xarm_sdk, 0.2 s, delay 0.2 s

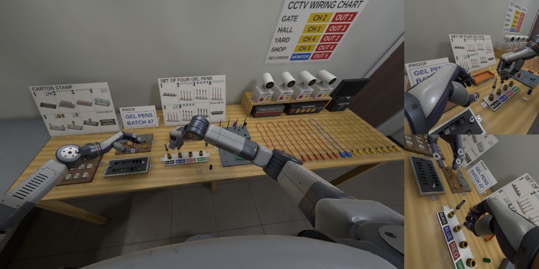R 539 60 119, 2 8 -100, 77 64 7, 0, tips 15 40 124, 24 56 126, 6 53 124, -10 41 61, -21 40 55. L 532 241 154, 3 -73 -68, -92 25 -30, 24, tips 15 -27 124, 21 -66 126, 4 -66 126, -12 -67 122, -27 -69 109. Base. Head -7 49. Camera 128 -9 654, 66 -8 -75, -12 -99 0
right.set_servo_cartesian([538.8, 59.8, 119.3, 176.1, -2.4, 130.0])
right.set_gripper_position(0)
right.move_thumb(15.3, 39.8, 124.3)
right.move_index(24.4, 56.4, 125.5)
right.move_middle(5.6, 53.2, 124.5)
right.move_ring(-9.9, 40.8, 60.9)
right.move_little(-21.4, 40.3, 55.2)
left.set_servo_cartesian([531.8, 240.9, 154.2, -155.9, -41.8, -121.6])
left.set_gripper_position(211)
left.move_thumb(15.1, -27.5, 124.3)
left.move_index(20.9, -66.1, 125.6)
left.move_middle(4.1, -66.5, 125.6)
left.move_ring(-12.4, -66.9, 121.7)
left.move_little(-27.5, -69.0, 109.2)
base.move(0.0, 0.0, 0.0)
head.move(-6.9, 48.7)

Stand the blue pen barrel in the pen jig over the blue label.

right.set_servo_cartesian([538.7, 60.0, 119.7, 176.1, -2.4, 130.0])
right.set_gripper_position(192)
right.move_thumb(15.3, 29.4, 124.3)
right.move_index(24.4, 67.4, 125.4)
right.move_middle(5.6, 66.4, 125.4)
right.move_ring(-9.9, 40.8, 62.9)
right.move_little(-21.4, 39.3, 57.2)
left.set_gripper_position(214)
left.move_thumb(15.2, -27.1, 124.3)
left.move_index(21.4, -66.2, 125.6)
left.move_middle(4.1, -66.1, 125.4)
left.move_ring(-12.4, -67.2, 121.7)
left.move_little(-27.4, -68.7, 109.2)
base.move(0.0, -0.2, 0.0)
